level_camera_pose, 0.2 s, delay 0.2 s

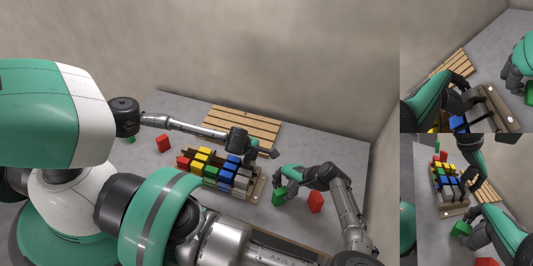R 191 815 486, -19 98 -7, -35 0 94, 33, tips 15 23 124, 24 70 125, 6 71 125, -10 40 66, -21 39 59. L 100 801 593, -4 100 -7, -43 -7 -90, 20, tips 15 -28 124, 24 -64 125, 6 -64 125, -10 -42 56, -22 -42 51. Base. Camera 882, -6 73 68, 100 8 0
R548704372481598493465500594033t500500500i500500500m500500500r500500500l500500500 L525700398496600493457493410020t500500500i500500500m500500500r500500500l500500500 B500500500

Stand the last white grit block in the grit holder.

L525701398496600493457493410006t501488497i499507498m500505498
